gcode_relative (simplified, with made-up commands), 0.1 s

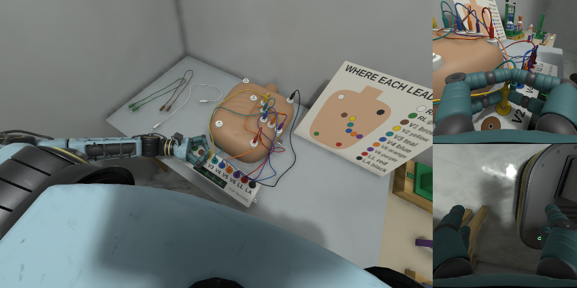R -52 -290 429, -5 0 -100, -5 100 0, 112, tips 19 -66 131, 19 66 131, -19 66 131, -19 -66 131. L 319 111 870, 26 -96 -8, -96 -27 4, 0, tips 19 11 107, 19 1 107, -19 -10 108, -19 11 109. Base. Head 20 62. Camera 110 22 1358, 44 16 -88, 33 -94 0

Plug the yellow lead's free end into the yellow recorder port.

T2 G91 G1 X0.0 Y1.4 Z-1.8
